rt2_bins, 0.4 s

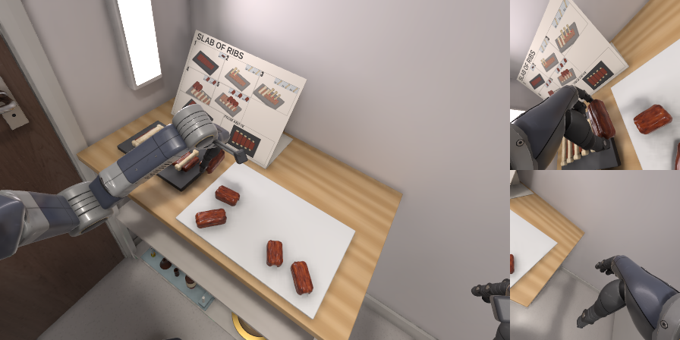R 445 -390 261, 0 0 -100, 100 0 0, 96, tips 15 -12 123, 21 106 124, 4 106 125, -13 107 122, -28 104 102. L 563 211 106, -3 21 -98, -99 -16 0, 55, tips 14 0 125, 15 -94 126, 6 -45 63, -10 -43 56, -22 -42 51. Base. Camera 155 -128 669, 59 29 -75, 56 -82 12

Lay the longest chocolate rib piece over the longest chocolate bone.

0 128 128 128 128 128 128 0 128 128 128 128 128 128 128 128 128 128 128 128 128 128 128 126 203 129 128 129 118 151 128 128 128 128 128 128 128 128 128 128 128 128 128 128 128 128 128 128
